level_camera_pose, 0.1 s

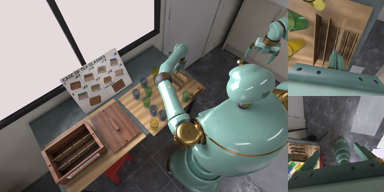R 623 750 694, -1 100 1, 89 1 -46, 110. L 196 967 796, 0 100 0, 74 0 67, 2. Base. Camera 1066, -4 85 52, 100 5 0
R656687424499600501589501454110 L549742449500600500574500567002 B500500500

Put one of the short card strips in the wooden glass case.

L547729448500600500574500567000
